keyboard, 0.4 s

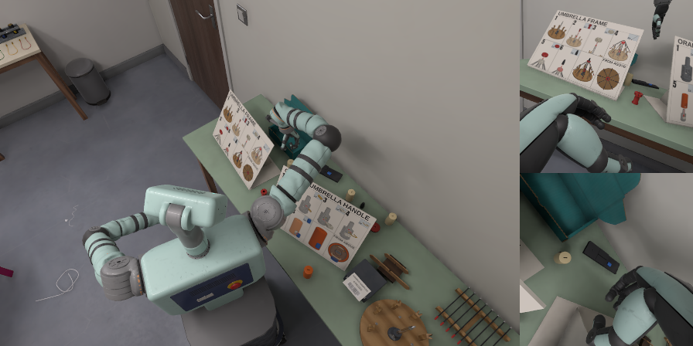R 67 1120 825, -24 84 -48, 81 44 37, 13, tips 14 21 91, 14 57 92, 5 36 63. L -318 1311 626, 83 49 -28, -33 2 -95, 52, tips 12 -7 105, 18 -72 106, 3 -71 105. Base. Camera 1382, -4 84 54, 100 5 0

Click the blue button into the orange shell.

R> d68 f50 w23 i4 q4 l3 x2 thumb 0 1 0 index 1 -1 -1
